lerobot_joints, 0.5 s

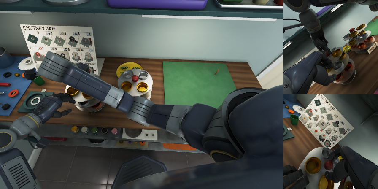R joints -30 53 -21 71 -14 -100 52, 543 95 190, 0 0 -100, 98 -18 0, 40, tips 13 20 124, 23 75 125, 4 74 126, -10 42 58, -22 40 53. L joints 86 11 -68 111 65 -73 -52, 460 170 154, 36 -34 -87, -63 60 -50, 24, tips 15 -27 125, 21 -67 126, 4 -66 125, -12 -67 122, -28 -69 109. Torso joints 648. Base. Head -22 57. Camera 97 -24 656, 50 -21 -84, -38 -92 0
{"right_j1.pos": -29.7, "right_j2.pos": 52.7, "right_j3.pos": -21.0, "right_j4.pos": 70.8, "right_j5.pos": -14.1, "right_j6.pos": -99.6, "right_j7.pos": 51.5, "right_grip.pos": 42, "right_thumb_x.pos": 12.8, "right_thumb_y.pos": 19.6, "right_thumb_z.pos": 124.3, "right_index_x.pos": 23.4, "right_index_y.pos": 75.5, "right_index_z.pos": 125.4, "right_middle_x.pos": 4.1, "right_middle_y.pos": 73.6, "right_middle_z.pos": 125.8, "right_ring_x.pos": -10.0, "right_ring_y.pos": 41.5, "right_ring_z.pos": 58.4, "right_little_x.pos": -21.6, "right_little_y.pos": 40.3, "right_little_z.pos": 52.9, "left_j1.pos": 85.6, "left_j2.pos": 11.4, "left_j3.pos": -68.2, "left_j4.pos": 111.5, "left_j5.pos": 64.7, "left_j6.pos": -72.9, "left_j7.pos": -52.2, "left_grip.pos": 25, "left_thumb_x.pos": 15.1, "left_thumb_y.pos": -27.3, "left_thumb_z.pos": 124.6, "left_index_x.pos": 21.1, "left_index_y.pos": -66.9, "left_index_z.pos": 125.9, "left_middle_x.pos": 4.5, "left_middle_y.pos": -66.0, "left_middle_z.pos": 125.2, "left_ring_x.pos": -12.4, "left_ring_y.pos": -66.9, "left_ring_z.pos": 121.7, "left_little_x.pos": -27.6, "left_little_y.pos": -68.8, "left_little_z.pos": 109.5, "t1.pos": 647.8, "forward.pos": 0.0, "left.pos": 0.0, "turn_left.pos": 0.0, "pan.pos": -22.5, "tilt.pos": 57.1}

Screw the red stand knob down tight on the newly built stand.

{"right_j1.pos": -29.7, "right_j2.pos": 52.7, "right_j3.pos": -20.9, "right_j4.pos": 70.7, "right_j5.pos": -14.0, "right_j6.pos": -99.5, "right_j7.pos": 51.5, "right_grip.pos": 42, "right_thumb_x.pos": 14.5, "right_thumb_y.pos": 19.5, "right_thumb_z.pos": 124.3, "right_index_x.pos": 23.4, "right_index_y.pos": 74.5, "right_index_z.pos": 125.4, "right_middle_x.pos": 6.1, "right_middle_y.pos": 74.0, "right_middle_z.pos": 124.8, "right_ring_x.pos": -9.8, "right_ring_y.pos": 40.4, "right_ring_z.pos": 66.1, "right_little_x.pos": -21.3, "right_little_y.pos": 39.1, "right_little_z.pos": 59.4, "left_j1.pos": 85.2, "left_j2.pos": 11.6, "left_j3.pos": -68.4, "left_j4.pos": 111.3, "left_j5.pos": 64.7, "left_j6.pos": -72.6, "left_j7.pos": -52.0, "left_grip.pos": 29, "left_thumb_x.pos": 15.2, "left_thumb_y.pos": -27.4, "left_thumb_z.pos": 124.6, "left_index_x.pos": 21.1, "left_index_y.pos": -65.9, "left_index_z.pos": 125.2, "left_middle_x.pos": 3.5, "left_middle_y.pos": -74.0, "left_middle_z.pos": 127.2, "left_ring_x.pos": -12.4, "left_ring_y.pos": -66.8, "left_ring_z.pos": 121.7, "left_little_x.pos": -27.6, "left_little_y.pos": -68.4, "left_little_z.pos": 109.4, "t1.pos": 647.8, "forward.pos": 0.0, "left.pos": -0.1, "turn_left.pos": 0.0, "pan.pos": -22.4, "tilt.pos": 57.0}
